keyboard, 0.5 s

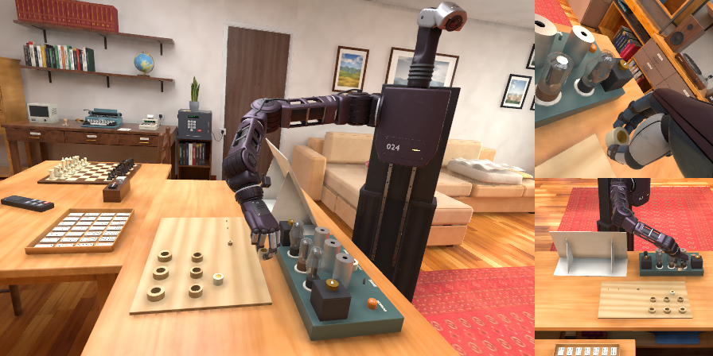R 21 342 580, 0 100 -1, 62 0 -78, 17, tips 12 23 104, 20 53 105, 5 53 105, -8 35 48, -18 35 43. Base. Camera 1259, 2 28 96, 100 -8 0

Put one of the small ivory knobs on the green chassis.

> d85 r48 w16 q7 x15 ring 0 1 -1
